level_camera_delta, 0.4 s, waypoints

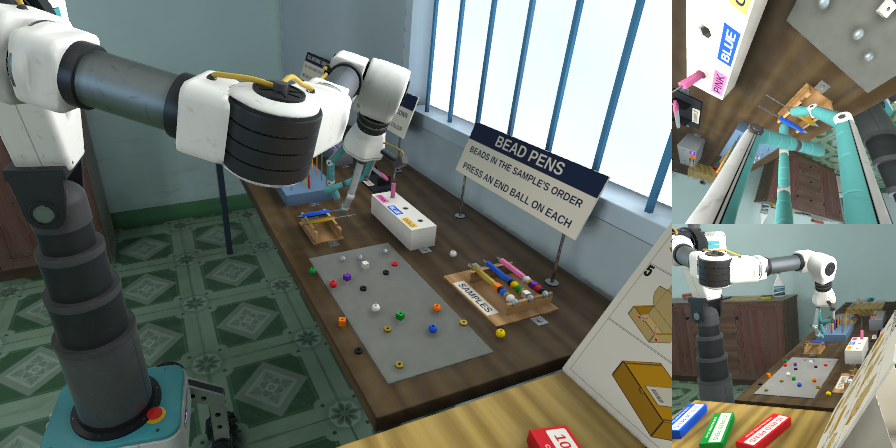R 17 432 942, -24 91 34, -89 -6 -46, 46, tips 0 53 154, 15 9 200, -15 9 199. Base. Camera 506, 0 46 89, 100 0 0

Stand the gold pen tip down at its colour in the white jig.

R478505487496490533499t500500501i499500499m500500500 B500500500
